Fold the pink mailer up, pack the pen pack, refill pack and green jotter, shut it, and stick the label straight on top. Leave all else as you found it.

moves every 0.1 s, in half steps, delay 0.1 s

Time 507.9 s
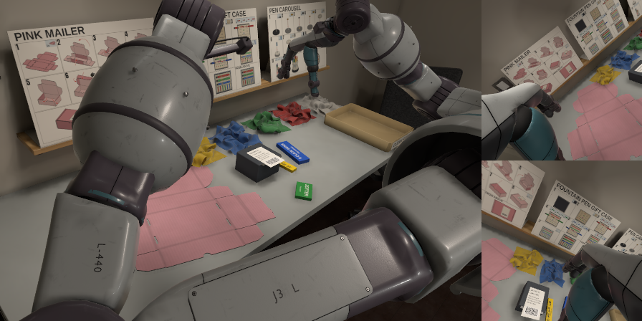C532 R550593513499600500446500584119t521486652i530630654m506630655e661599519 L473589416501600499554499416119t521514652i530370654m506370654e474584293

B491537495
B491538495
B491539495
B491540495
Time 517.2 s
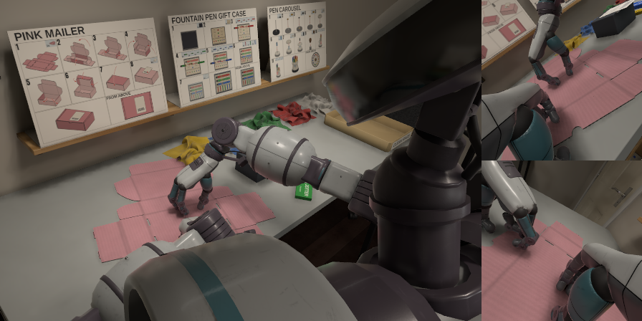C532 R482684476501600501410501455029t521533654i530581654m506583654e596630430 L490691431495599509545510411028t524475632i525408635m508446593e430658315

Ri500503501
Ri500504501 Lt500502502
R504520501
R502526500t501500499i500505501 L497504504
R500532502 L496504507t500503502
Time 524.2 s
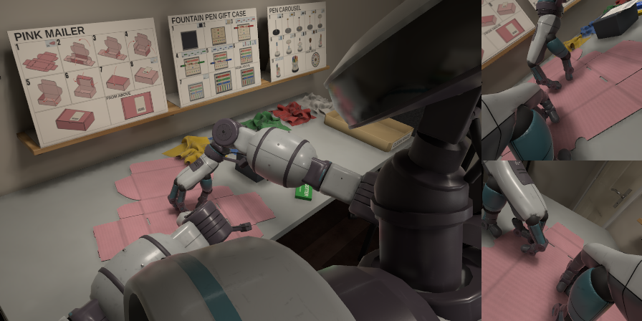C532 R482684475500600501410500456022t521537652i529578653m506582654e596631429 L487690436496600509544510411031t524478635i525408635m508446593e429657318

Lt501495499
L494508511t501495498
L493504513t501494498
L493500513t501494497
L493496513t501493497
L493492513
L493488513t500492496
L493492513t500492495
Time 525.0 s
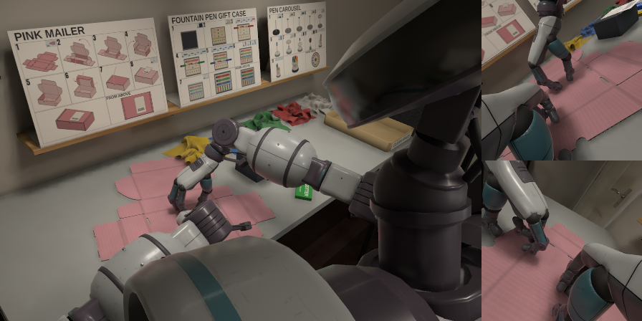C532 R482684476500600501410500456022t521537652i529578653m506582654e596631429 L487689436496599509544510411032t524479635i525408635m508446593e429656318

Lt500491495
Ri501505501
Lt500502501
Lt500505503
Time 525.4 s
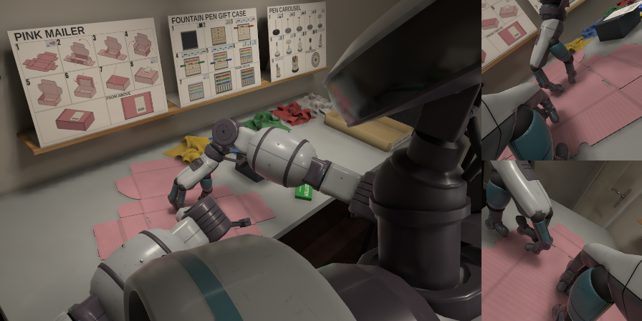C532 R482684476500600501410500455023t521537652i529578653m506582654e596631429 L487688438495599509544510411023t524470630i525408635m508446593e429656319

hold
Lt500503501
L498502502
hold
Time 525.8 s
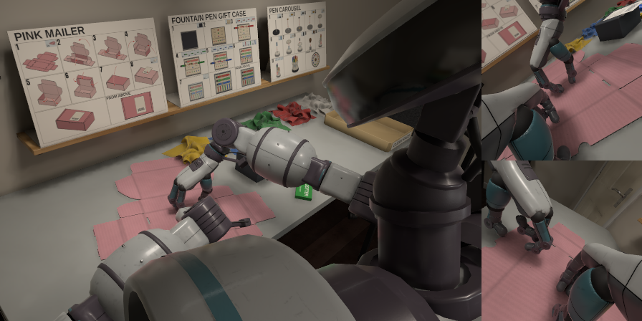C532 R482684476500600501411501455023t521537652i529579653m506582654e596631429 L487688437495599509544511411028t524475633i525408635m508446593e429656319

hold
L500504502
hold
L503504495e495496497
L510504482
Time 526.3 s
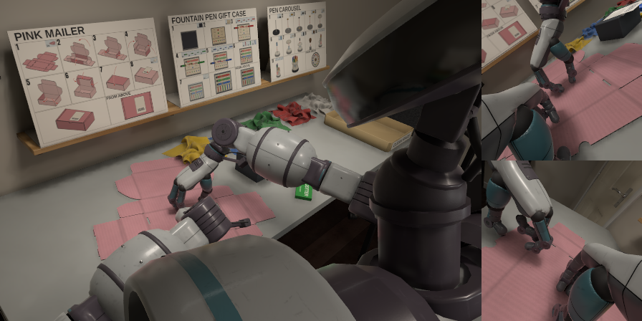C532 R482684476500600501411501455023t521537652i529579653m506582654e596631429 L487688437495599509544511411029t524476633i525408635m508446593e429656318

L511508478
L510518484
L503520496
L499518506
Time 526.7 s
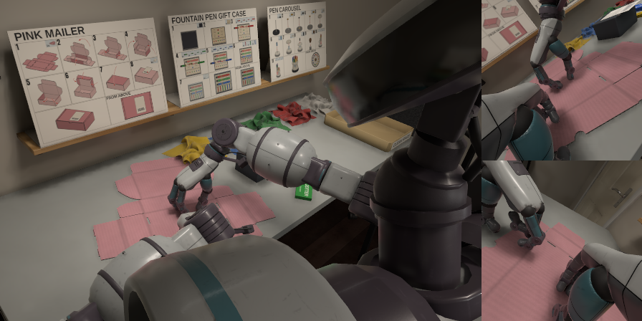C532 R482684476500600501411501455023t521537652i529579653m506582654e596631429 L488689433495599510544511411029t524476633i525408635m508446593e429657316

L496512511
L493508513
L493508515t500500501
L493508515
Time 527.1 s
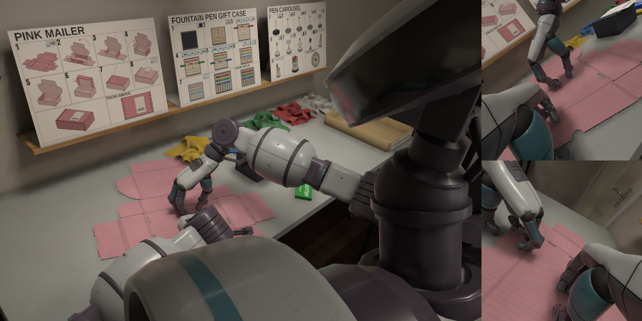C532 R482684476500600501411501455023t521537652i529579653m506582654e596631429 L488691434495599509544510411029t524476632i525408635m508446593e429657316

L493508515
L493508515
L493508513
R504530499 Lt500500501
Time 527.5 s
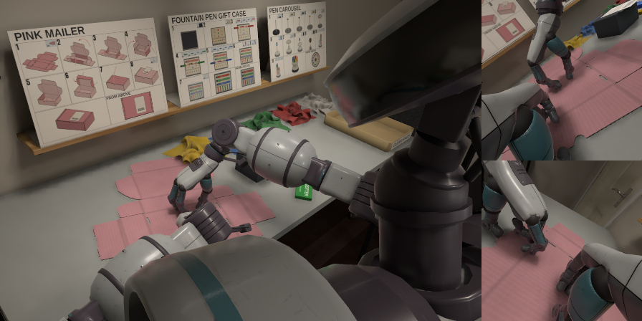C532 R482684476500600501410501455023t521537652i529579653m506582654e596631429 L487691436496600509544510411029t524476633i525408635m508446593e429657317

hold
Lt500498500
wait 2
L493512513t500497499
hold
L491510512
Lt501496498
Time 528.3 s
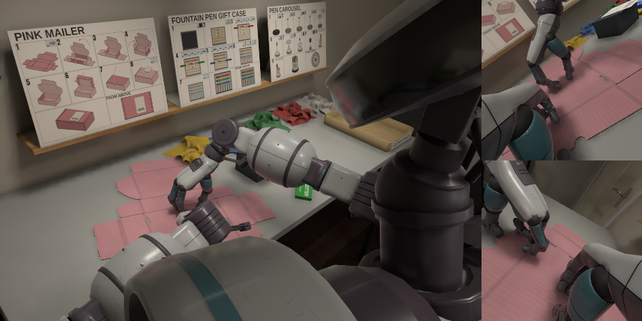C532 R482684475500600501411501455023t520537652i529579653m506582654e596631429 L487690436496600509544509411031t524478634i525408635m508446593e430657318

hold
L493512513t501495498
hold
Lt501495498
hold
Lt501494497
hold
L493508513t501494497
L493502513t501494497e495494505
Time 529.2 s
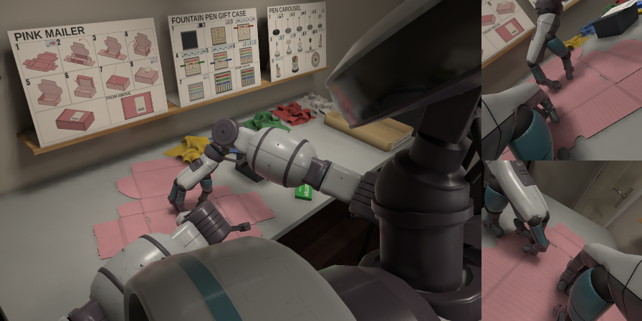C532 R482684475500600501411501455024t520536652i529579653m506581654e596631429 L487691436496600508544509410030t524477633i525408635m508446593e430657318

L493498513
L493494513
L496490511
L496486511
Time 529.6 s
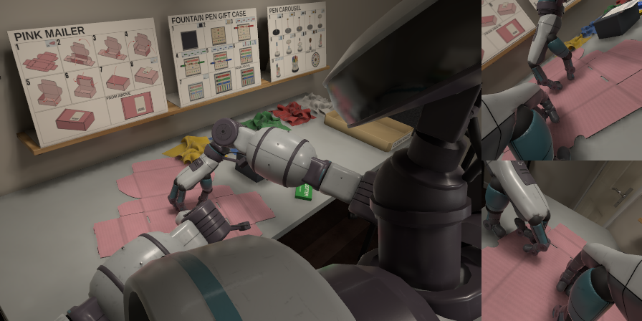C532 R482684476500600501411501455024t520536652i529579653m506581654e596631430 L487690437495599509544510411029t524476633i525408635m508446593e429656318

L496490511
hold
L496500511
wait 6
L493490515
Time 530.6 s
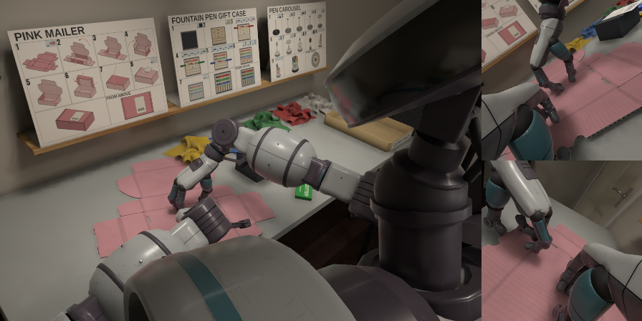C532 R482684476500600501411501455024t520536652i529579653m506581654e596631429 L487688437495599509544510411029t524476633i525408635m508446593e429656319

L492482521
L489476524
L492478521t500501501
L490476518t500504502
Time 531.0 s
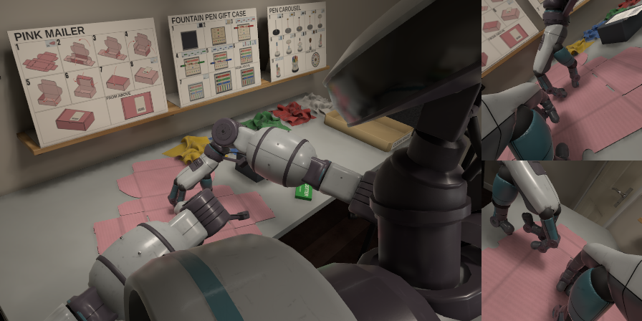C532 R482684476501600501411501455024t520535652i529579653m506581654e596631430 L485683441495599509544510411025t525472631i525408635m508446593e428654322

L489476522
L488478526e494484521
L488480526
L490490518
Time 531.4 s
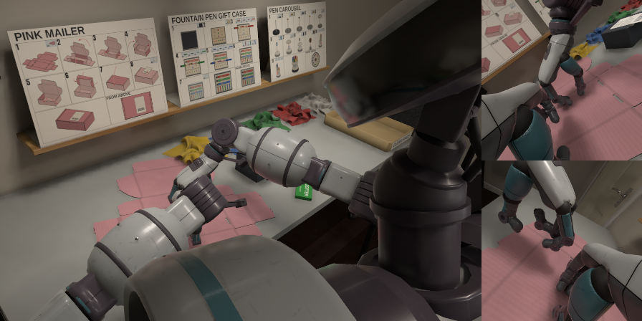C532 R482684476501600501411501455024t520535652i529579653m506581654e596631430 L483678444495599509544511411028t525475633i525408635m508446593e428652325

hold
L500502502
hold
hold
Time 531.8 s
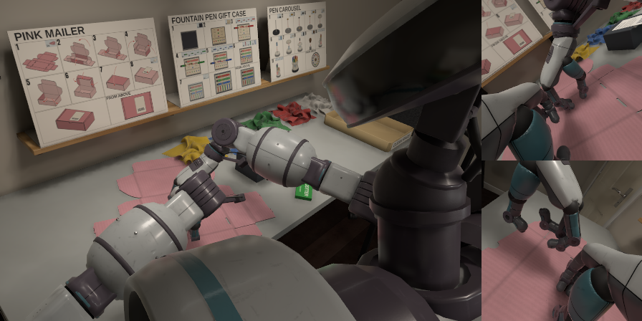C532 R482684476501600501411501455024t520535652i529579653m506581654e596631430 L482677446495599509544511411028t525475633i525408635m508446593e428651326

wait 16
R502524500 L504492491500502500500
R502518502 L508482479500504500500
L510478473500504500500
R500518498 L512480474
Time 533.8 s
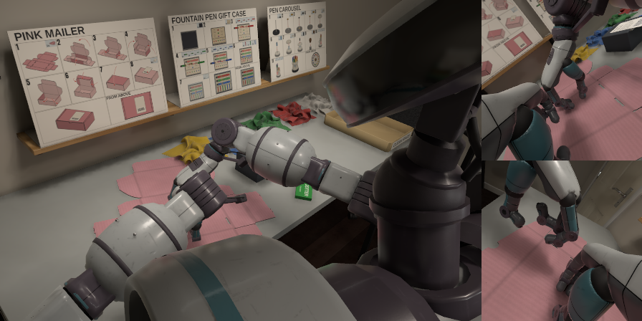C532 R482684476501600501411501455024t521535652i530579653m506581654e596631430 L484674442495599510542511410028t525475633i525408635m508446593e426651325

R501518486500496500500e504502499 L514488470498498500500
R500518471500490500500 L516496464498492500500
R500518461498488498500 L516500462498488500500e508510493
R501518457498486498500 L518500461498488500500e509512496
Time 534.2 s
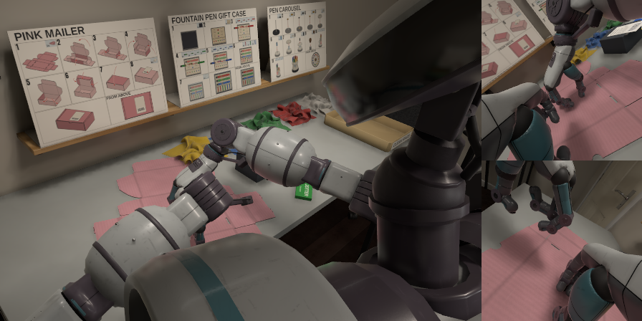C532 R482684473501600501413501451027t519533653i529579653m506582654e597631430 L487671435495599510545511411028t525475633i525408635m508446593e427652323

R500518459498486500500 L518500463500488500500e511514496
R500518459498488500500 L520500463500488500500e515514497
R500518459498488500500 L520500463498488502500
R500518459498486500500 L520500463498488502500
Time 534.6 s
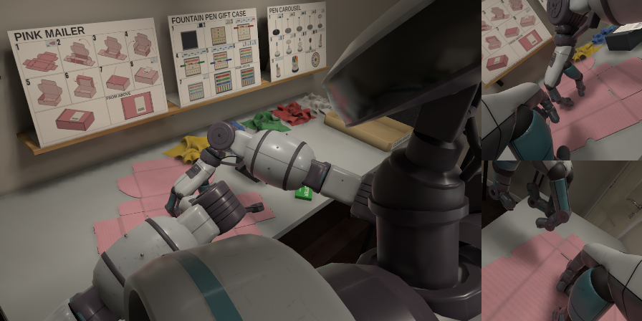C532 R481684466501600502417502444028t519532653i529578653m506581654e598632429 L491671428495599510552511415028t525475633i525408635m508446593e429654321

R500518459498486498500 L522500464498488500500
R498518459498488498500 L521498466498488500500
R498518459498488500500 L521500466498488500500
R500518461496488499500 L519502465498488502500e518512504
